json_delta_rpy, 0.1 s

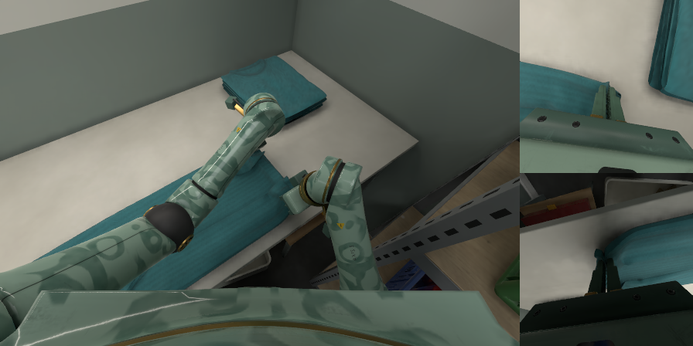R 372 -85 860, 32 20 -93, -57 82 -2, 5. L 554 46 858, 39 26 -88, 56 -83 1, 4. Base. Head 0 58. Camera 137 0 1354, 53 0 -85, 0 -100 0

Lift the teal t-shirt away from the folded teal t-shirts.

{"right": {"position": {"x": -0.2, "y": 0.0, "z": 0.5}, "grip": 0.00}, "left": {"position": {"x": -0.2, "y": -0.1, "z": 0.3}, "grip": 0.06}}
